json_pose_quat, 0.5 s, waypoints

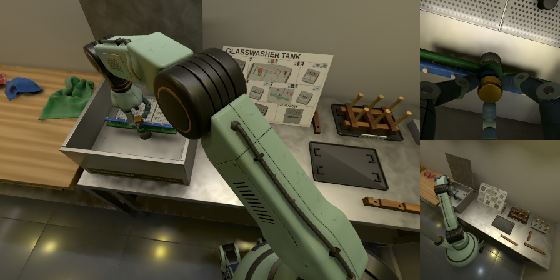R 510 392 179, 0 0 -100, -52 -86 0, 33, tips 0 -25 146, 21 12 146, -22 12 146. Base. Head -8 58. Camera 41 200 736, 52 -7 -85, -14 -99 0
{"arm": {"position": [0.510, 0.392, 0.179], "rotation": [0.001, -0.963, 0.268, 0.000], "gripper": 0.033, "thumb": [0.000, -0.025, 0.146], "index": [0.021, 0.012, 0.146], "middle": [-0.022, 0.012, 0.146]}, "base": [0.000, 0.000, 0.000], "head": [-0.140, 1.012]}

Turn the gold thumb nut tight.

{"arm": {"rotation": [0.001, -0.970, -0.245, 0.001], "gripper": 0.041, "thumb": [0.000, -0.028, 0.146], "index": [0.025, 0.014, 0.146], "middle": [-0.025, 0.015, 0.146]}}
